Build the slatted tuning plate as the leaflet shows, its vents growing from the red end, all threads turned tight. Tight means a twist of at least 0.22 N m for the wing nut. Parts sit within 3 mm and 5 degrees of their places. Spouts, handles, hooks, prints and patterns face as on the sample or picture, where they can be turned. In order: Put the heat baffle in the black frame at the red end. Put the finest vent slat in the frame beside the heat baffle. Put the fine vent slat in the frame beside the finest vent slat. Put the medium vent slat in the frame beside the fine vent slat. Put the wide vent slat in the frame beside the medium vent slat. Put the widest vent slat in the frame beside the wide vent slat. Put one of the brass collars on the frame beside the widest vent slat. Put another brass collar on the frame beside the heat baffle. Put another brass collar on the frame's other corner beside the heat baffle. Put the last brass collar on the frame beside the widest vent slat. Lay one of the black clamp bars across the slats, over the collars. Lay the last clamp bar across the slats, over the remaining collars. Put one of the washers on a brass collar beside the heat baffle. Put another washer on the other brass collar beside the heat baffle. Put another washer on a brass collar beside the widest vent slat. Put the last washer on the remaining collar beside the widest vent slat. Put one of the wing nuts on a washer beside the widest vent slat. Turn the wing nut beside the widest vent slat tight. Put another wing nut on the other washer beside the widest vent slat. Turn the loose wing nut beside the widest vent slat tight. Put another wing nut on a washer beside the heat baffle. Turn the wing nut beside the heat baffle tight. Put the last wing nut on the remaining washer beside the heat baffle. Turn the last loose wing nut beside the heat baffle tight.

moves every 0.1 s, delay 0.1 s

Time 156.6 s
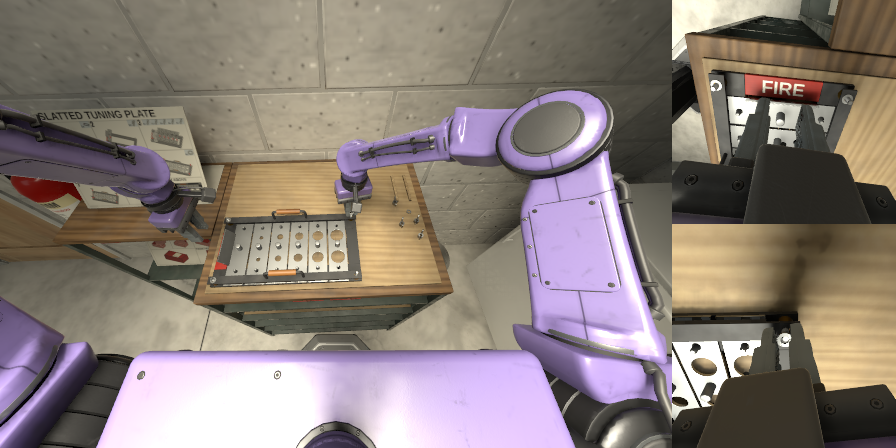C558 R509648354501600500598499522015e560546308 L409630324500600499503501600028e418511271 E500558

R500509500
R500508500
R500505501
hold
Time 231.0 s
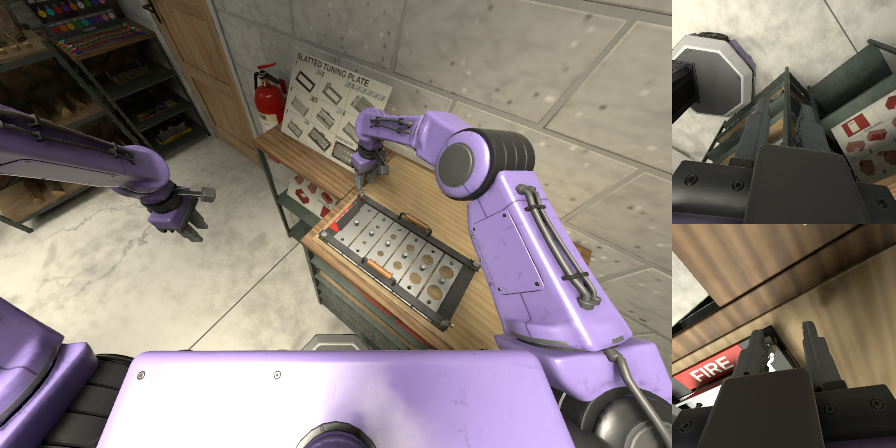C558 R523647382500600499583501556036e549556310 L409630324500600499503501600028e419511271 E500558

R520500476500487500500
R510500472500487499500
R497499475500487499500e507480493
R484499484500487499500
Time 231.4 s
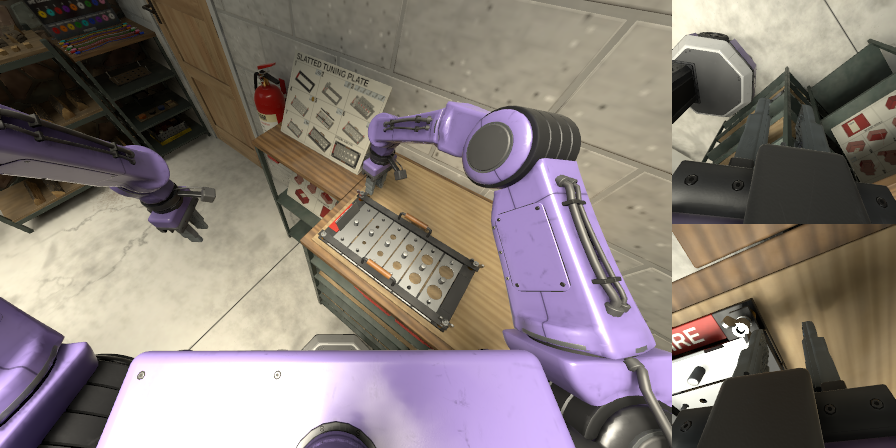C558 R529647375500600500573500568036e553546307 L408630324500600499503501600028e418511271 E500558

R475500494499486500500
R470500506499486500500
R469500516499487500500
R474500525500487500500
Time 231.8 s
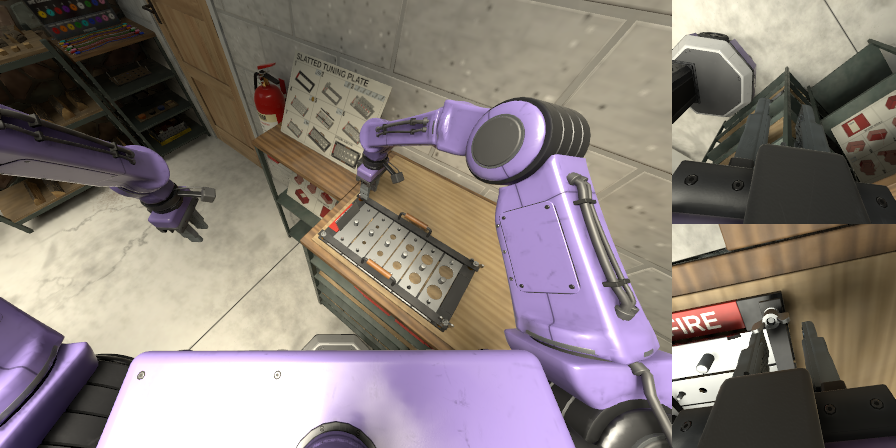C558 R521647374501600500561500579036e550550309 L409630324500600499503501600028e418511271 E500558

R483500528500487501500
R499501524500487501500
R513501518501488501500
R525500509501487500500
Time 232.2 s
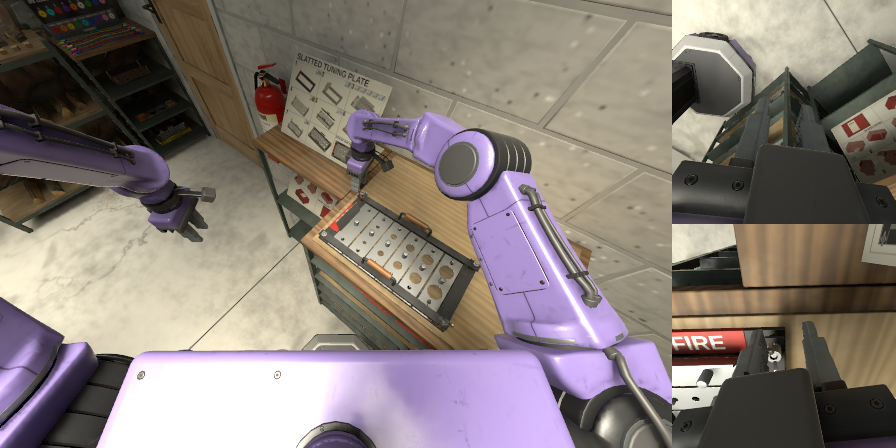C558 R516647381500600499549501587037e547559311 L409630324500600499503501600028e419511271 E500558

R530500500501487500500
R529500489500487500500
R523500481500487499500
R509500477500487500500
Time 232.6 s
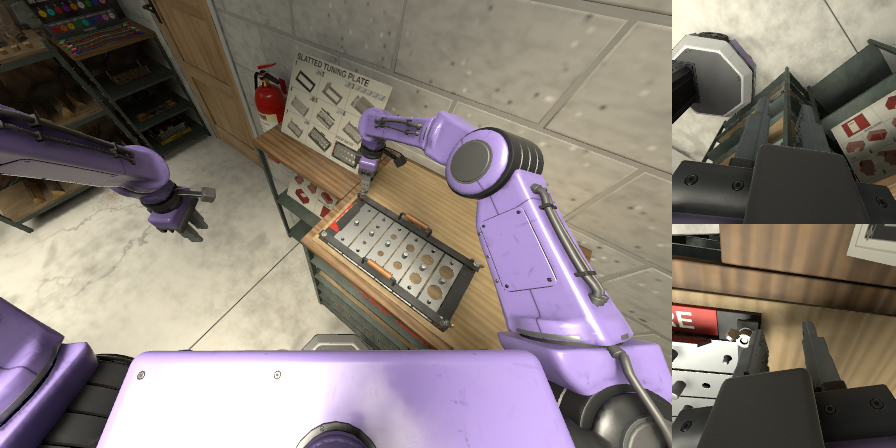C558 R526647381500600500533500594036e555555310 L409630324500600499503501600028e418511271 E500558

R494500478500487500500
R480500483500487500500
R470500490500487499500
R465500500500487500500
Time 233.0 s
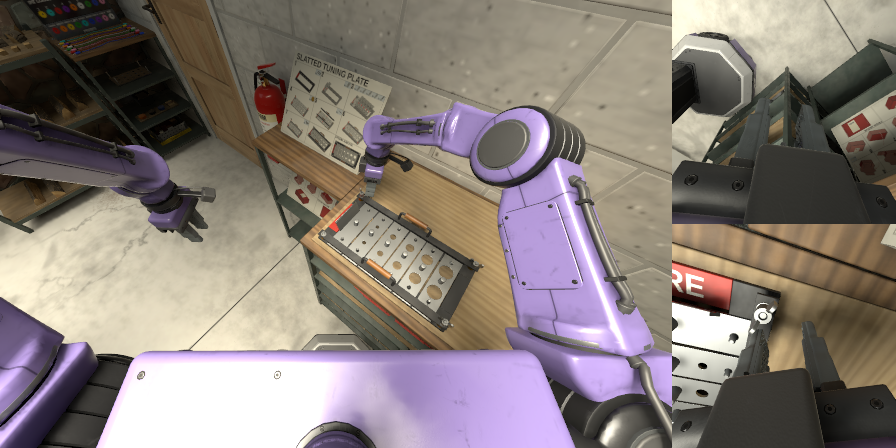C558 R524647375500600500517500598036e554550309 L409630324500600499503501600028e418511271 E500558

R465500509499487500500
R474500517499487500500
R486500521500487500500
R503500521500487501500
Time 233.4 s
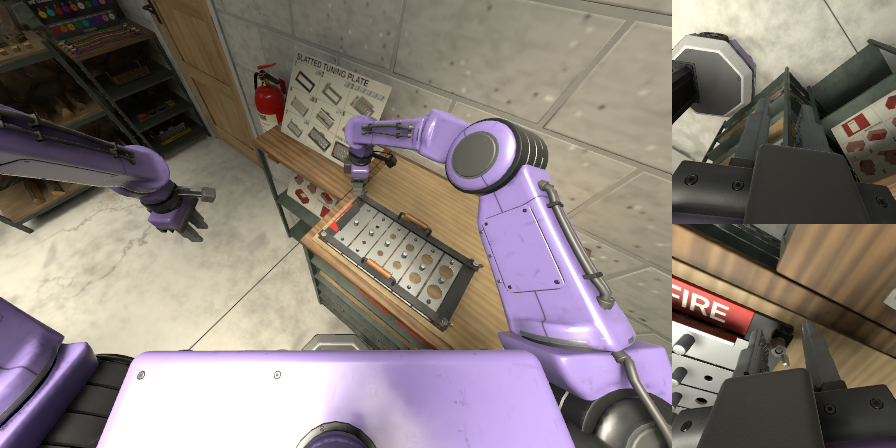C558 R513647378501600499501501600037e548559311 L409630324500600500503500600028e419511271 E500558

R516500519501487501500
R527500512501487500500
R531501505501487500500
R529501495500487500500
